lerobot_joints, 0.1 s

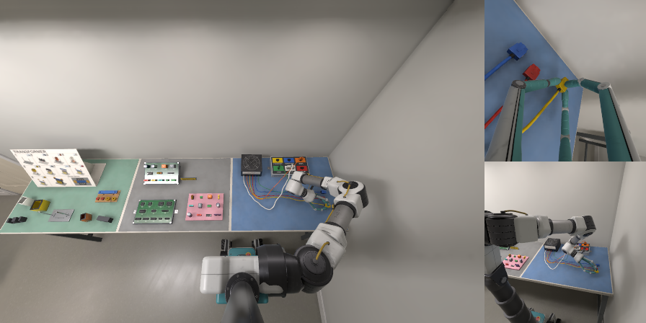R joints 73 48 -124 81 -127 98 38, 360 -560 51, -24 -84 -48, -90 1 44, 14, tips 0 -18 199, 5 3 195, -15 8 199. Torso joints 544. Base. Camera 41 -11 1199, 49 0 -87, -1 -100 -1
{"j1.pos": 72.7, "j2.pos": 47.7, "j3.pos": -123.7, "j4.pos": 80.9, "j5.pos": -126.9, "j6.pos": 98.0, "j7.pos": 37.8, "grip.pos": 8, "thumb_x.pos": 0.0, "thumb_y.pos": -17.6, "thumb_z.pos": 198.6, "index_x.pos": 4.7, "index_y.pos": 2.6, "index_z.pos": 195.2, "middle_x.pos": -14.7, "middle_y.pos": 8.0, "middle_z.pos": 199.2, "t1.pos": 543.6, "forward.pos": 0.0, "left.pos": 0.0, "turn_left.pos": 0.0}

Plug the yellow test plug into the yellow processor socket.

{"j1.pos": 73.6, "j2.pos": 48.1, "j3.pos": -124.0, "j4.pos": 82.1, "j5.pos": -127.1, "j6.pos": 98.2, "j7.pos": 36.9, "grip.pos": 0, "thumb_x.pos": 0.0, "thumb_y.pos": -6.2, "thumb_z.pos": 195.3, "index_x.pos": 2.1, "index_y.pos": 0.6, "index_z.pos": 194.0, "middle_x.pos": -3.3, "middle_y.pos": -6.7, "middle_z.pos": 193.2, "t1.pos": 543.6, "forward.pos": -0.1, "left.pos": 0.2, "turn_left.pos": 0.0}
